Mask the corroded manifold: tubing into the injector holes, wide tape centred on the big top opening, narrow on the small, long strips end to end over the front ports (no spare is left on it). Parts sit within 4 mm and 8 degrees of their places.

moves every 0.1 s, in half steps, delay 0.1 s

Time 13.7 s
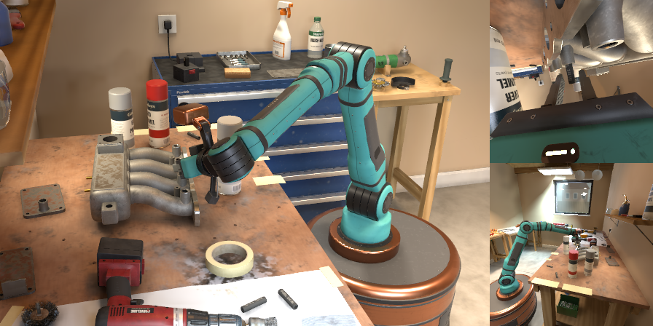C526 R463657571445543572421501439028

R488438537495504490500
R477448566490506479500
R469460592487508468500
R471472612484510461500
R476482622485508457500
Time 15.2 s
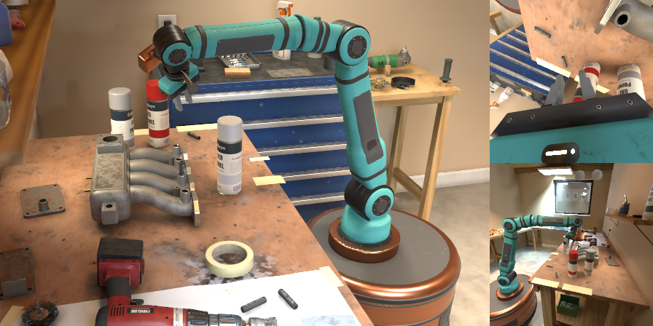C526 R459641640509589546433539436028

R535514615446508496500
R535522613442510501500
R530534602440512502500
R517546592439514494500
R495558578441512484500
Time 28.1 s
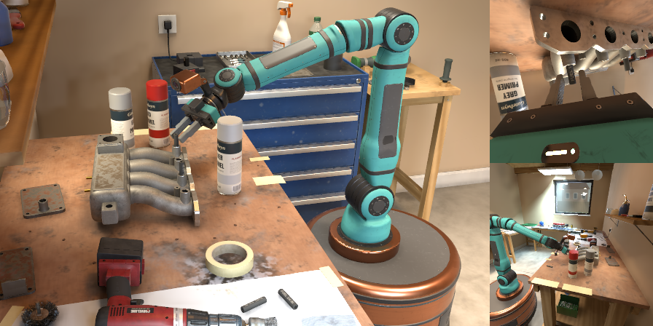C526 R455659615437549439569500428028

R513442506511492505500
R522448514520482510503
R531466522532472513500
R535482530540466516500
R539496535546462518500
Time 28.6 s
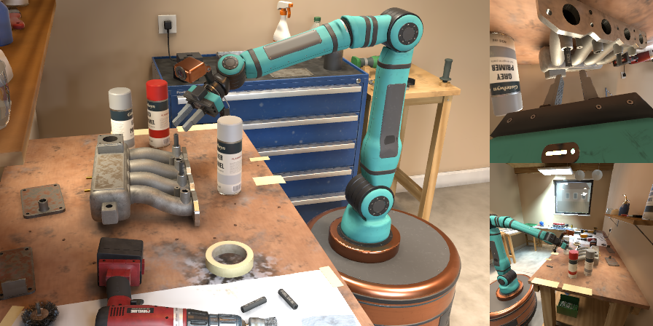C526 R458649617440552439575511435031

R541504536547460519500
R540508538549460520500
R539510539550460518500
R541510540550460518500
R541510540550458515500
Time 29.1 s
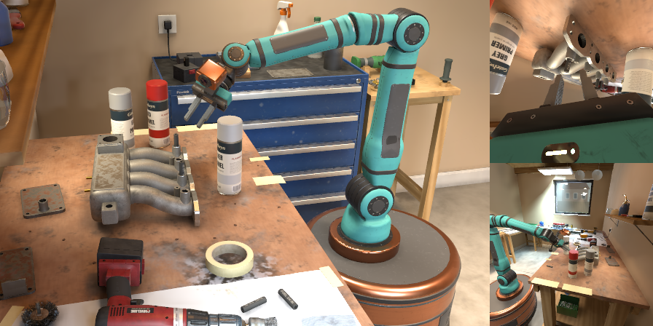C526 R466651625449566444586541470031

R541512540550458515500
R538512541550460515500
R538512541549460517500
R540510542549460517500
R540510542550460515500
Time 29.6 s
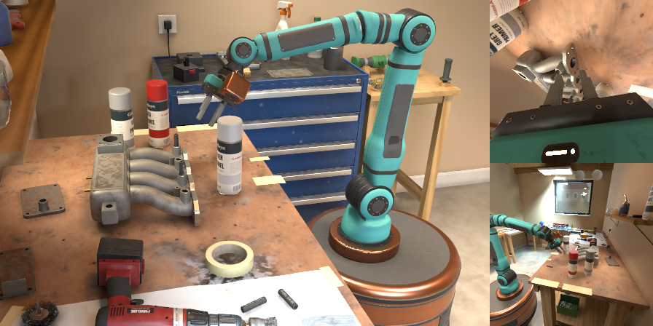C526 R474653634455578457581556517031

R537510543550460515500
R537510543550460515500
R537510543550458515500
R537510543551458514500
R535508542551460514500
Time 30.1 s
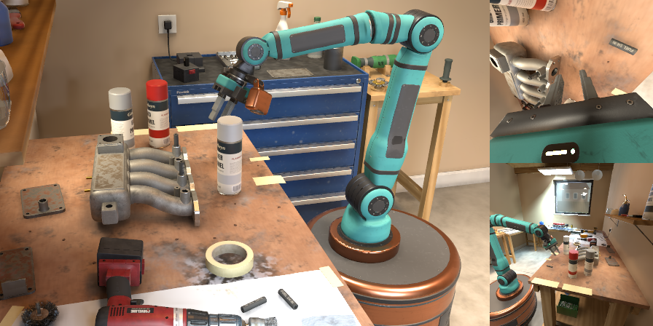C526 R482656644455586475562550561031

R535508542551460514500
R534510543550460515500
R534510543550458515500
R533514540549460512500
R531522537547462511500
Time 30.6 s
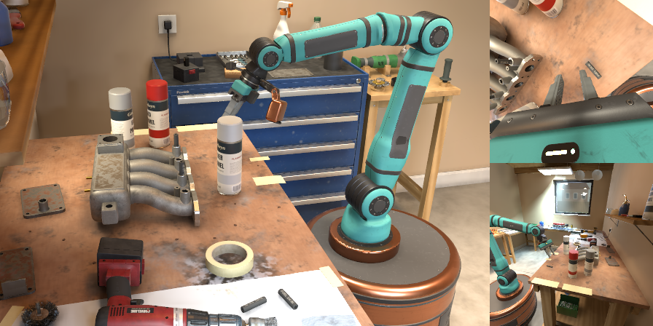C526 R490659653450586493531525591031

R526534533541466510500
R518542524528478508500
R511542512514488504500
R505530503
hold
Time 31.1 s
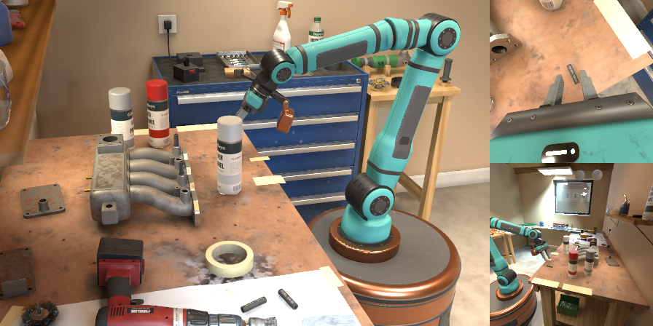C526 R495666660444583504508501600031

hold
hold
hold
R502518501500502500500
R502538501
R502552501500502500500
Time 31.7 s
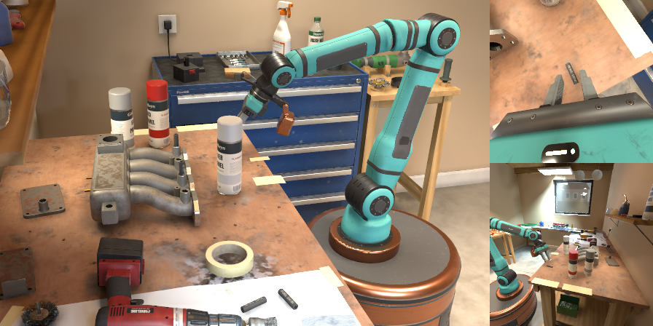C526 R495669660444583505508500600031

R502552501500502500500
R503544502
R504534500
R503518499
hold
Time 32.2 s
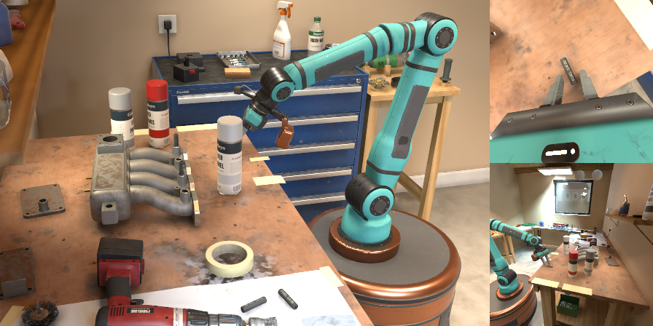C526 R495680660444583505510500600031

R502500501
R502498501500500500469
hold
hold
hold
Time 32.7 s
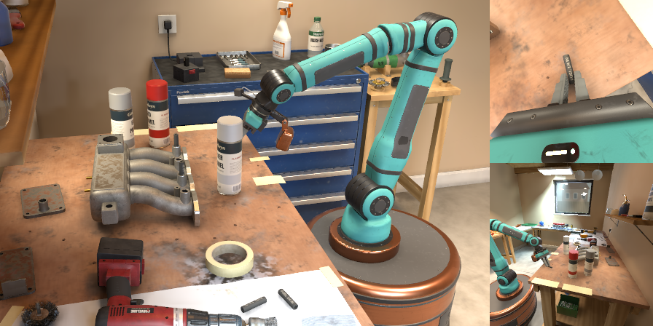C526 R495681660444583505510500600011

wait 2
R503476499
R499454494497502498500
R494430472491506492500
R485422445484510485500
R477424414475514477500
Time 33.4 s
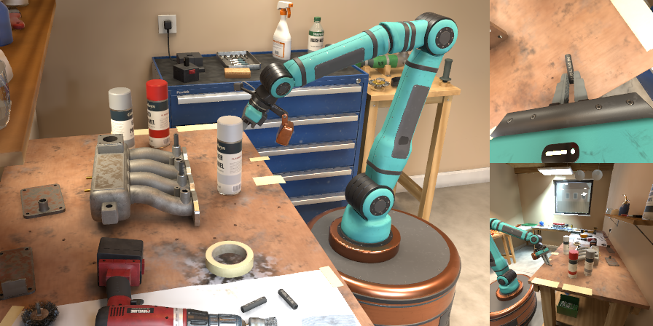C526 R494675658446584504511502599011

R472432396468516472500
R467440384464518467500
R468446380463520465500
R467448377464520463500
R466450379465520461500
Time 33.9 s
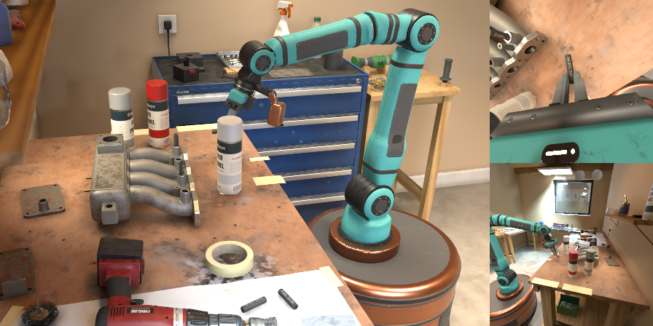C526 R488660636465593491526520594011

R465450377467518460500
R465452377469520459500
R463456376472520458500
R463460376474522459500
R467462374477522459500
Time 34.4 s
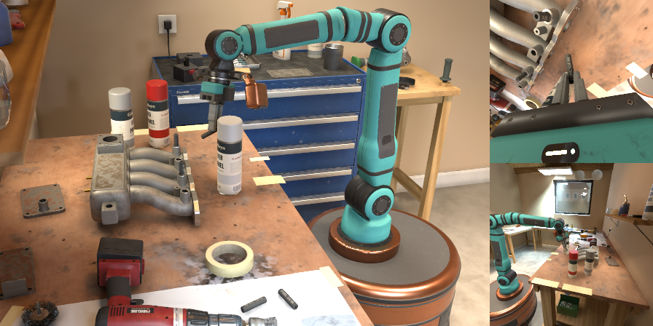C526 R481649609492596472549528583011

R472464373479524458500
R479466370480522457500
R484470369480522457500
R487480365480522457500
R484488366482522458500
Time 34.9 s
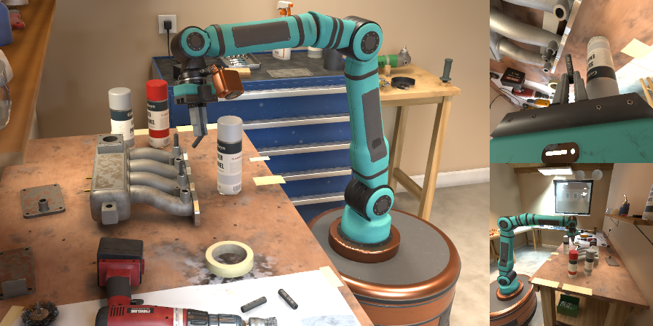C526 R474642580516589457570520568011

R479504370484520459500
R473518378484518461500
R474534403489516469500
R482544429491512477500
R489544462494508487500
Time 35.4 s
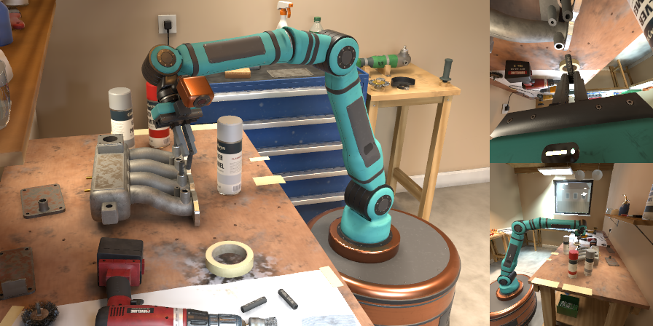C526 R470643555533577445582505556011

R497536486
R500520500
hold
hold
hold
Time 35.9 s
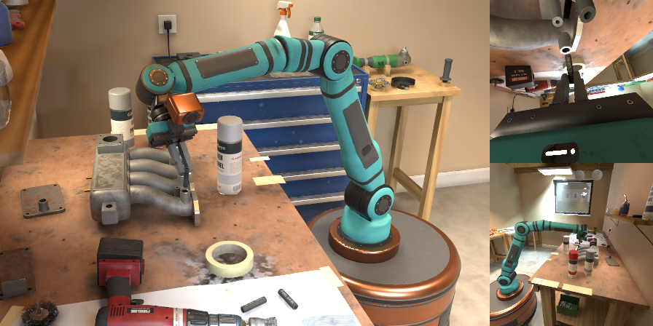C526 R468651547536573442585500553011

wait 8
R501498503
R501500503501500503500
R501504503
R502504501501498503500
R502506501
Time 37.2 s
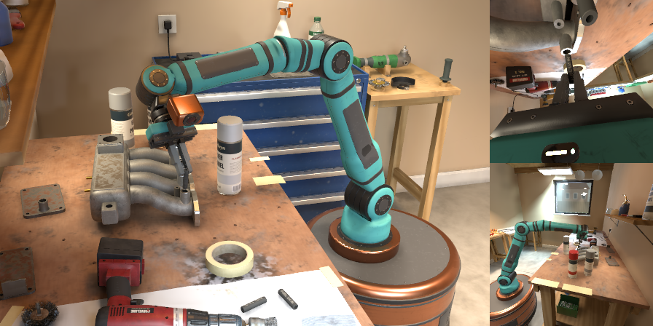C526 R468652547536573442585500553011

R502506501
R502506501
R504502498
R504502498
R502502501497500498500
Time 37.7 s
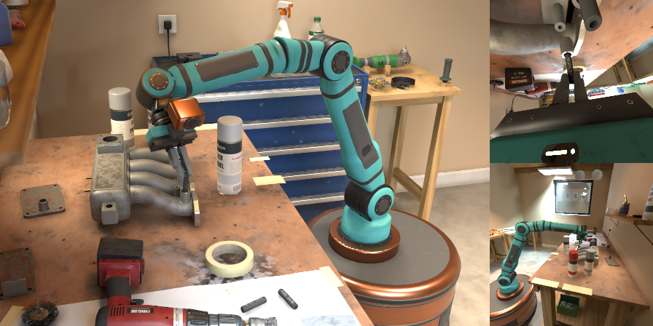C526 R468654547536573442585501553011

R500502504493500496500
R498504506488500492500
R499502509485500493500
R498502511484500492500
R498502511485500490500
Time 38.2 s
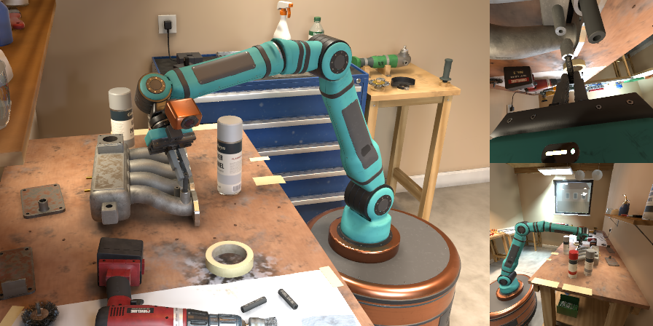C526 R468655548539568437585501553010

R497504508485500490500
R498506506487500491500
R498506506488500492500
R501506506492500495500
R502510504
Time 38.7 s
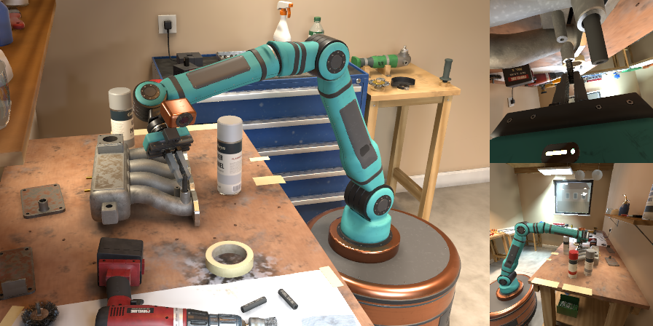C526 R467656549543558431585501553010

R503510502
R502506501
hold
hold
hold
R501498503500500500518
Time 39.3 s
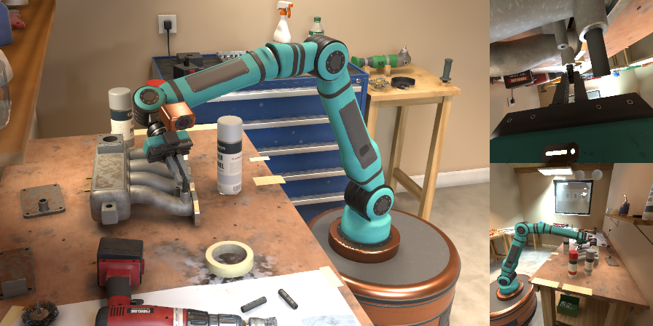C526 R467658549544557430585501553010

hold
hold
hold
hold
R503496502
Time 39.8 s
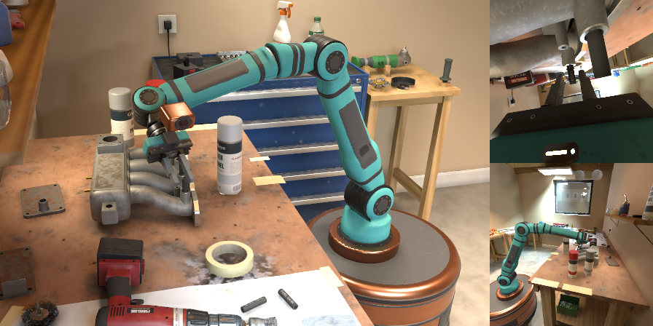C526 R467659549544557430585500553028

hold
hold
hold
R501492503
R502476501
R503456499499500502500
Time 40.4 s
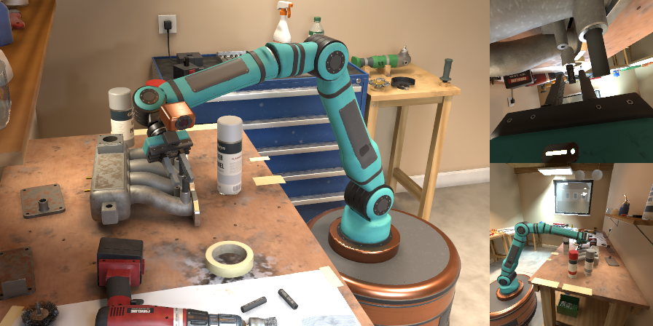C526 R467658549544557430585500553028

R512440489499494509500
R522438476501486517500
R537454453504476531500
R547476435506468539500
R552494422509462546500
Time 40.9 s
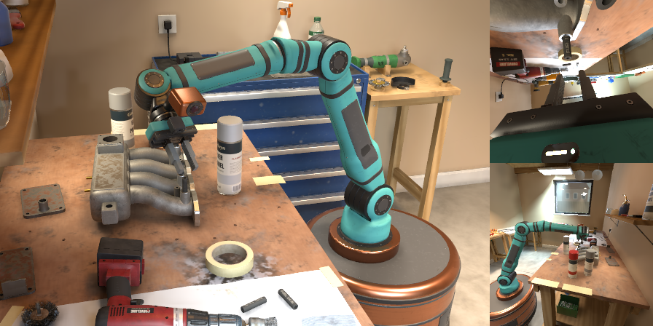C526 R471648543543563435578510561028

R552504419507460548500
R550510418508460550500
R551512416508460550500
R551514416508460550500
R550514415507460548500
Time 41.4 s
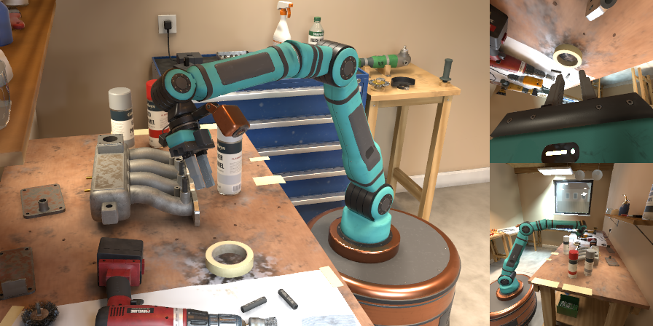C526 R482650524532581452548530583028

R548514414507458548500
R546514413509458549500
R546514413509458549500
R548512414509460549500
R548512414510460547500
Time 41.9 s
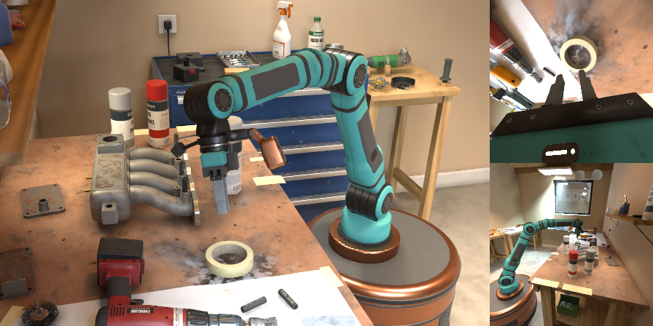C526 R493654505513593465506534594028

R547512412512460548500
R546512410512458548500
R546512410512458548500
R544514409510458547500
R543518411510460547500
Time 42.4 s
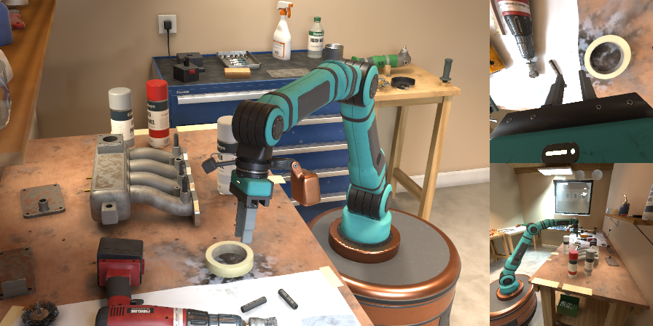C526 R503657484487596474465520591028

R540528419511462543500
R535542430510468537500
R524548456507480523500
R512544481502490511500
R503526499
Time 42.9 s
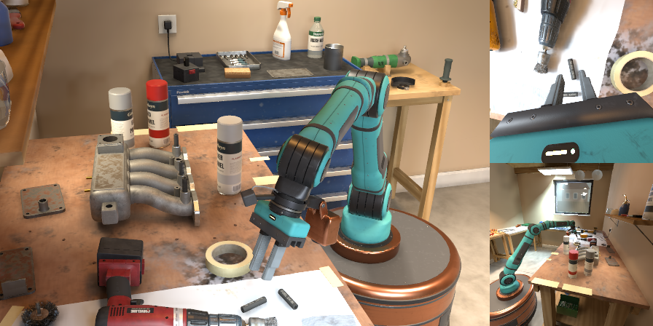C526 R510666469467591475441501581028

hold
R502500501500500500500
hold
hold
R503514502500502500500
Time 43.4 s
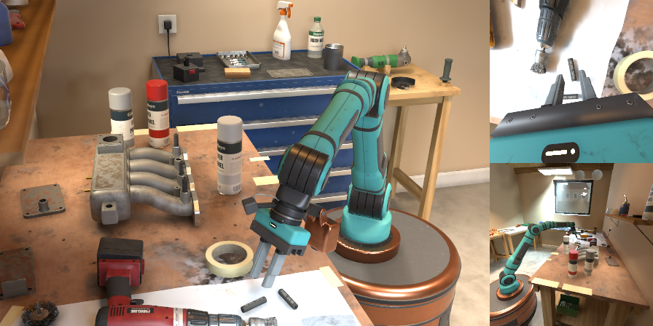C526 R510669468467591475440501580028

R503534502
R502550501501502503500
R502550501501502503500
R502542501
R503532502
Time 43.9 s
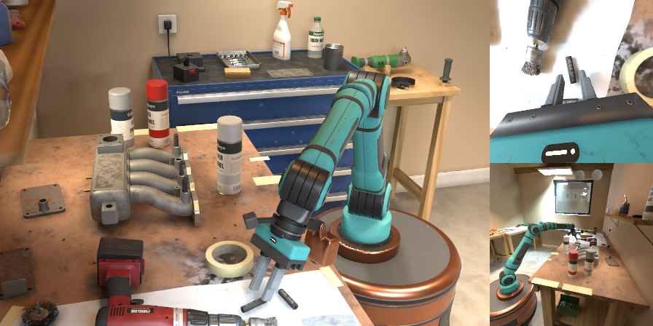C526 R511678468465591475441500581028

R501518503
hold
hold
R503496502500500500471
hold
